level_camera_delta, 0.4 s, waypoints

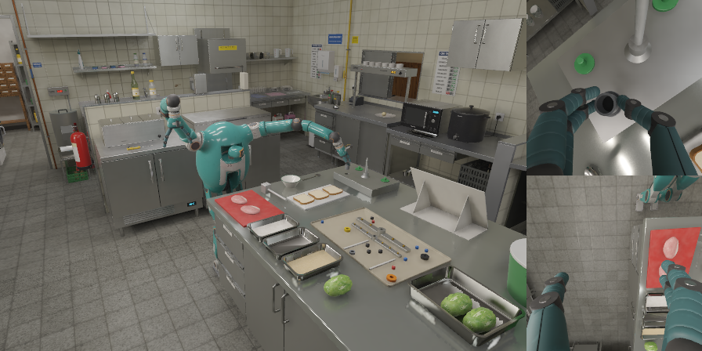R -489 559 1860, 0 100 0, 86 0 51, 126, tips 0 -75 146, 12 74 147, -12 74 147. L 595 861 2310, 50 86 13, -14 23 -96, 22, tips 0 12 145, 12 -28 147, -12 -28 149. Base. Camera 1003, -1 38 92, 100 1 0

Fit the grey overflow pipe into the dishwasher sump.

R500500501 L499510499501501501485t500492497i500500500m500512497 B500500500
